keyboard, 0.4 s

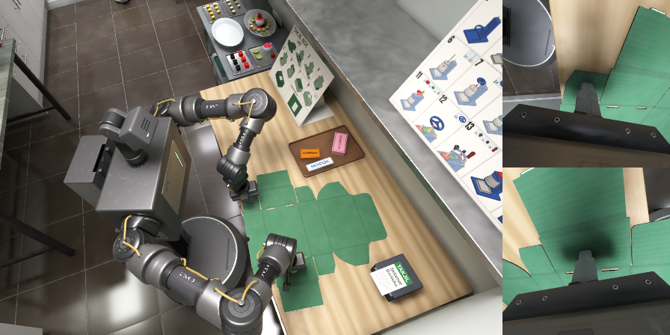R 54 1167 287, 19 98 2, -97 19 -14, 0. L -106 1167 575, 17 98 1, 98 -17 14, 0. Base. Camera 1183, -7 84 54, 100 9 0

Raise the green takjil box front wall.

R> d8 r11 w26 i4 q3 j5 L> a5 r23 s22 q2 j1
